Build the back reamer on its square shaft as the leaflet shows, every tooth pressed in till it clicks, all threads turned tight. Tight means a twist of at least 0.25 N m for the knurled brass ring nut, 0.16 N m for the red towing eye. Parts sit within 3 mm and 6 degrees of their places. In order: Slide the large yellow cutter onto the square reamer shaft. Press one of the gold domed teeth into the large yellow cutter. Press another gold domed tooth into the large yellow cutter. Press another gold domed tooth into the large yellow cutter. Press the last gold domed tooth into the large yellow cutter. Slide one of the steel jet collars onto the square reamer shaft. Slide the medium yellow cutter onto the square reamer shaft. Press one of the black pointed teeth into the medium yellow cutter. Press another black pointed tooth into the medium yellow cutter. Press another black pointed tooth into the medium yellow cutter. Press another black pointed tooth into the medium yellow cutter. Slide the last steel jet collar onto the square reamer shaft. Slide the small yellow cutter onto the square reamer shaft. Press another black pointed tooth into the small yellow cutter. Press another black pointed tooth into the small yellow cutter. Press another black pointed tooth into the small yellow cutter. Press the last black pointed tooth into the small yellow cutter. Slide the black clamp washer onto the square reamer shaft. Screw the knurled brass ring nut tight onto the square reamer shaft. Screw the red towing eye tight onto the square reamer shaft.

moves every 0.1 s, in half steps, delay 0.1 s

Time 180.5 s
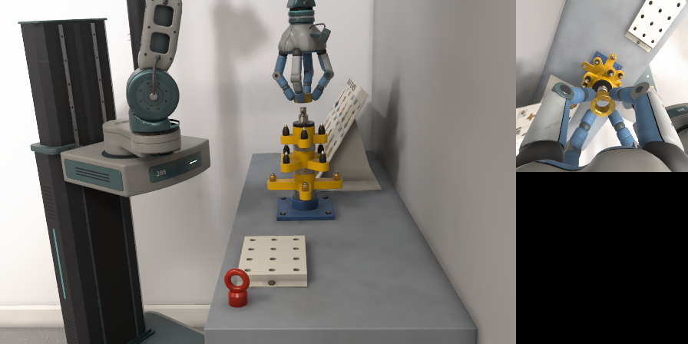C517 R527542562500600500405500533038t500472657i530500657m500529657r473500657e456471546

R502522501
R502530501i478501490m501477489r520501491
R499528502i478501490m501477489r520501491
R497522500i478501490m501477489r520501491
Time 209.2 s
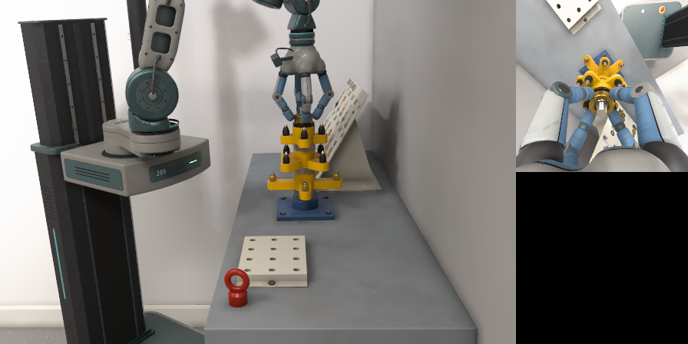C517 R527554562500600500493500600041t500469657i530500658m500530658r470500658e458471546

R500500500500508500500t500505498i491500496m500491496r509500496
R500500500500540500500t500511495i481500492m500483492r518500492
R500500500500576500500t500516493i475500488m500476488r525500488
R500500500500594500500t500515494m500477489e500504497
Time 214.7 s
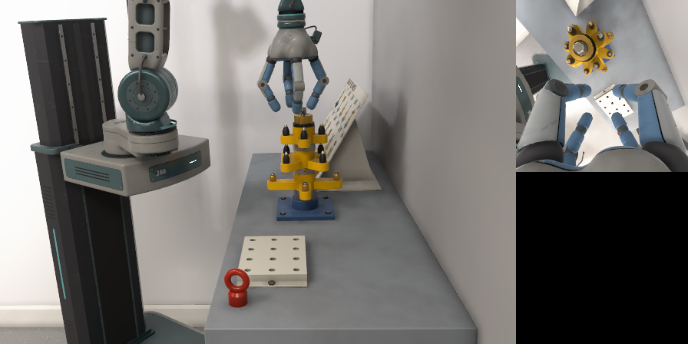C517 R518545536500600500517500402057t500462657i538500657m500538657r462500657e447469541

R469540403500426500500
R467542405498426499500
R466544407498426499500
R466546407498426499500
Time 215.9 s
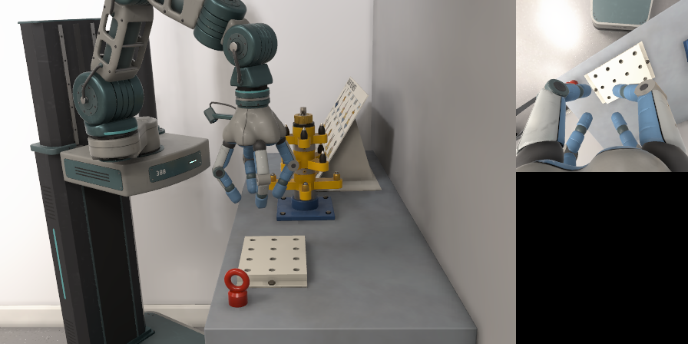C517 R497575476500600501597500525057t500462657i538500657m500538657r462500657e446478515

R467554422498426499500
R472550433498432499500
R477544446498440499500
R485534467497460500500
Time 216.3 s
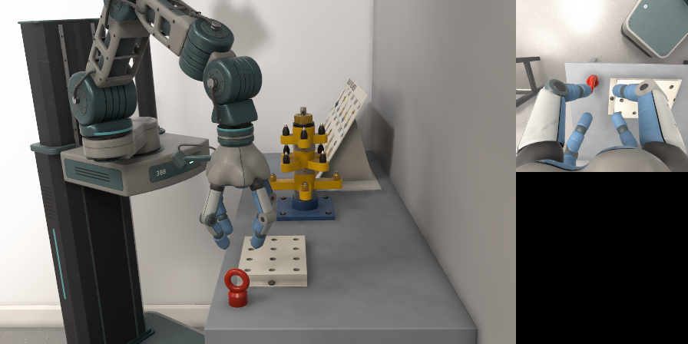C517 R490587459500600501570499572057t500462657i538500657m500538657r462500657e446486504

R493528485
R501518498
R502508501498500499500
hold
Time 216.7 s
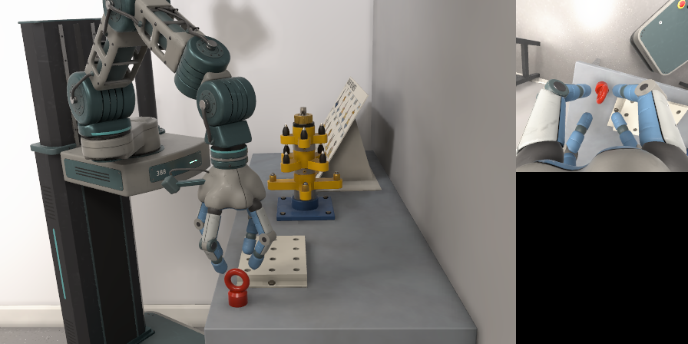C517 R487593454500600500556500583057t500462657i538500657m500538657r462500657e447490500

R500498500500500500500
hold
R500500500
R500510500
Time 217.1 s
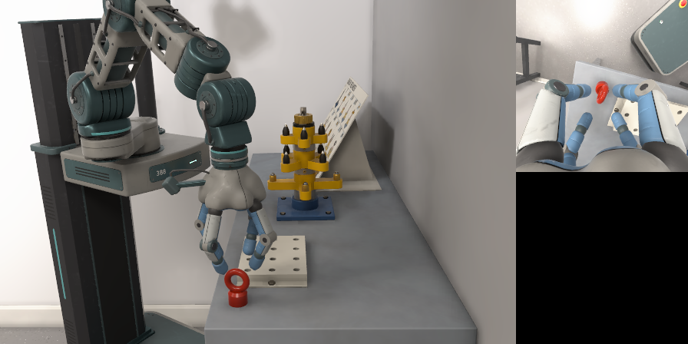C517 R488593454500600500556500583057t500462657i538500657m500538657r462500657e447490500

R500522500
R500538500
R502550501
R500554503
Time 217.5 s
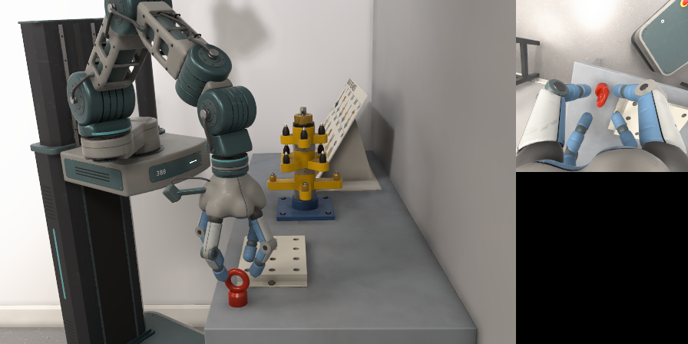C517 R487598454500600500556500583057t500462657i538500657m500538657r462500657e448491499

R500552500
R498540499
R500528500t500502500i498500500m500498500r502500500
R500516500t500505500i495500500m500495500r504500500
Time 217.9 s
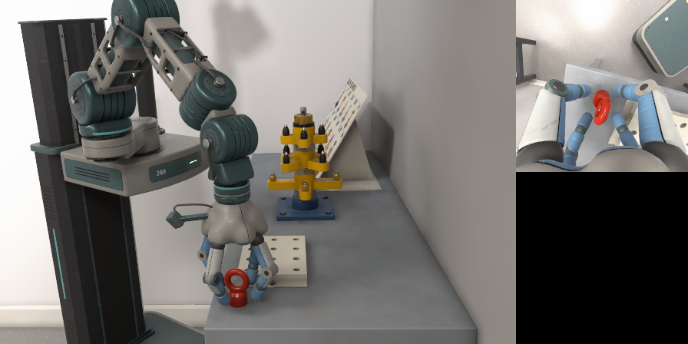C517 R488609455500600500556500583057t500462657i538500657m500538657r462500657e452497496

R500508500r504500500
Rt500505500i495500500m500495500r504500500
Rt500505500i495500500m500495500r504500500
Ri495500500m500495500r504500500
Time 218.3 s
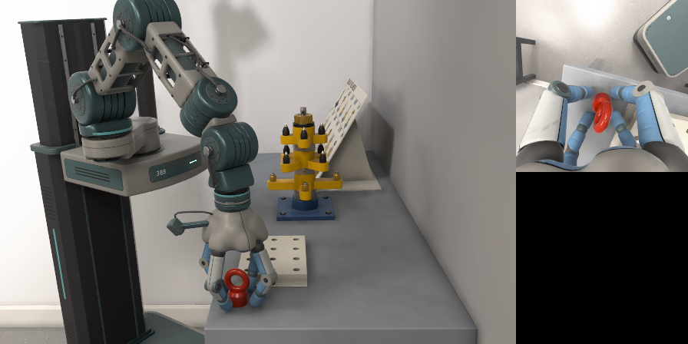C517 R488611455500600500556500583047t500467657i533500657m500533657r465500657e452498495

Rt500505500i495500500m500495500r504500500
Rt500505500i495500500m500495500r504500500
Rt500505500i495500500m500495500r504500500
Rt500505500i495500500m500495500r504500500
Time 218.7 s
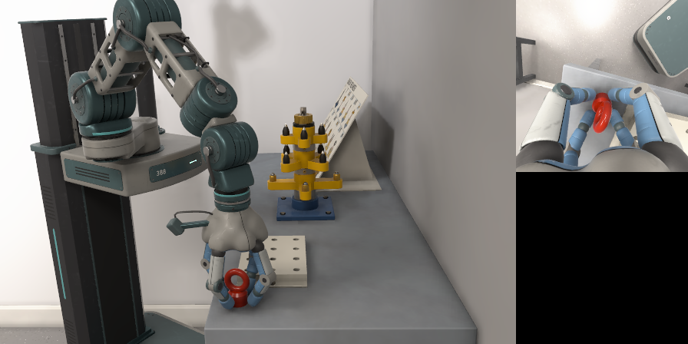C517 R488611455500600500556500583035t500473657i527500657m500528657r470500657e452498495

Rt500499500i499500500m500495500r504500500
Rt500499500m500500499r504500501
Ri501500499m500500499r504500500
Rr505500500
R502502501t500504498i493500497m500493498r505500497
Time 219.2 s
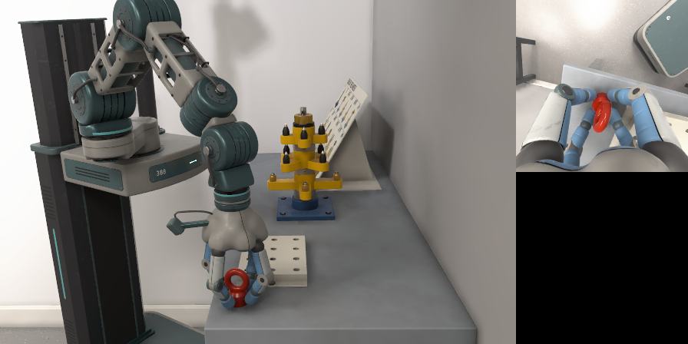C517 R488611455500600500556500583033t500474658i527500658m500526657r476500658e452498495

Rt500509496i485500494m500486494r512500494
Rt500511495i482500493m500484493r514500492
Rt500510496i484500494r514500494
Rm500486494r514500494
R500496500m500485494
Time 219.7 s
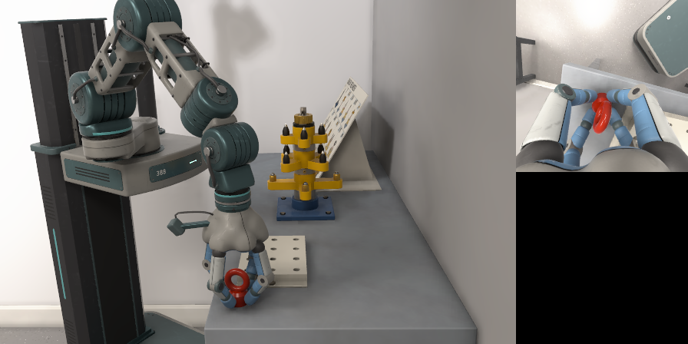C517 R488611455500600500556500583029t500475657i524500657m500523657r477500657e452498495

R500484503i484500492r515500493
R505468511500494500500t500510496i483500492m500484493e489486515
R513452527500480500500t500511495i481500491m500482491r517500492
R522440545500466500500t500512495i480500490r518500491
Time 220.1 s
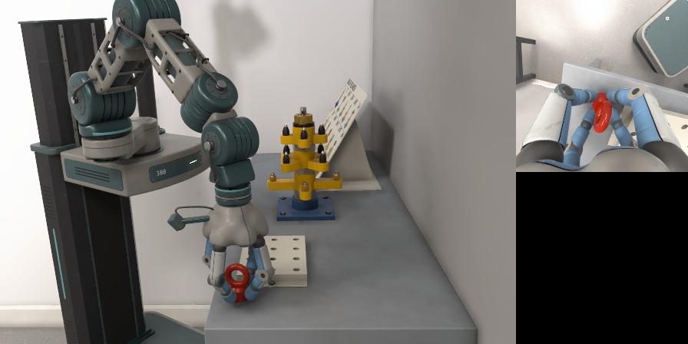C517 R488608456500600500554500584028t500476657i524500657m500523657r477500657e451496497

R529430563500458500500t500513494i478500489m500479489r520500490
R532426572500456500500
R533424578500456500500
R533426581502458501500
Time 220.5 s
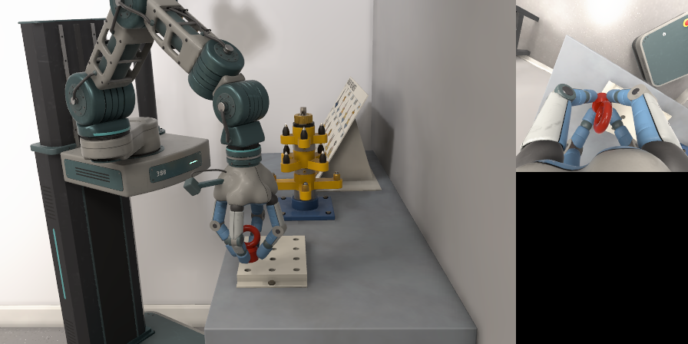C517 R494594468500600499528500596028t500476656i524500657m500523657r477500657e449487507

R535428582502458501500
R535430582502456501500
R532432585502456501500
R534434586502458501500
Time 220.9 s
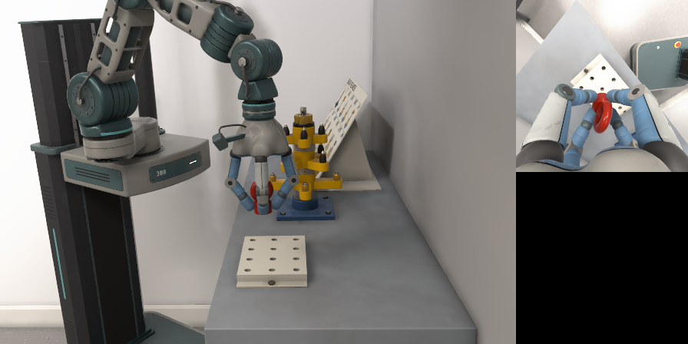C517 R501578485500600499496501600028t500476656i524500657m500523657r477500657e447479518

R533436588500458500500
R534438589500456500500
R533440591502456501500
R533442591502456501500
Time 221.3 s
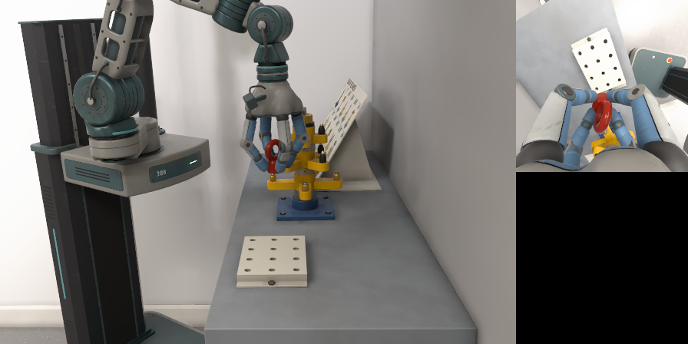C517 R508565504500600499465501594028t500476656i524500657m500523657r477500657e444474528

R534444593502456501500
R533446595502456501500
R533450595500456500500t500512495m499479489r519500491
R531452597501456498500m499479489
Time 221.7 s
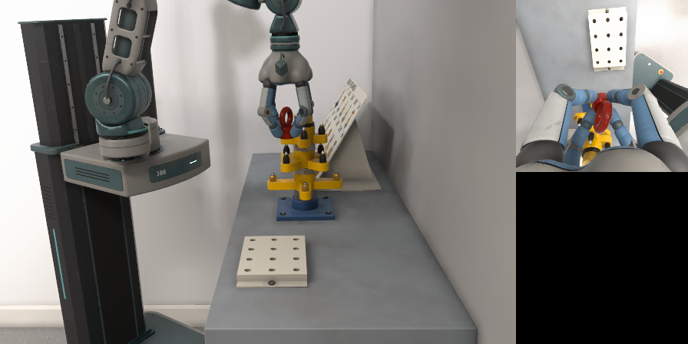C517 R515553524500600500436500577028t500476656i524500657m500523657r477500657e446472534

R531456601503456500500m499479489
R529462600502458501500m499479489
R530468598500462500500m498479489
R526476590500468500500m498479489
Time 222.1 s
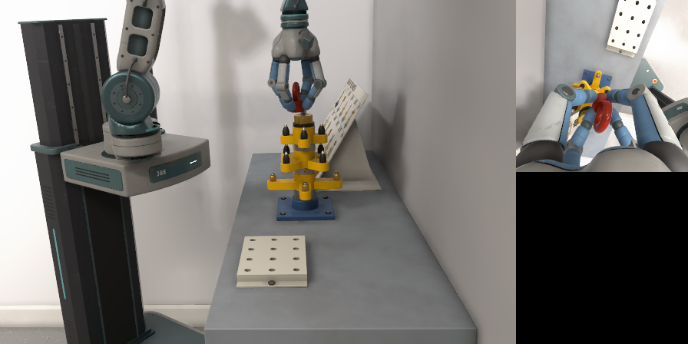C517 R522543546500600500415500552028t500476657i524500657m500523657r477500657e450472540

R520488571m498479489
R514500549i477499488m498479489
R505510524m498479489
R500514507i477499488m498479489
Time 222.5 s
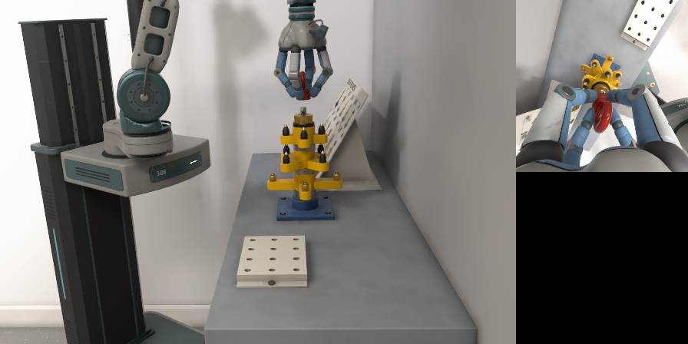C517 R527541561500600500408500540028t500476657i524500657m500523657r477500657e457472545

Rm498479489r519499491
Rm498479489r519499491
Ri477499488m498479489
Ri477499488m498479489r518499491
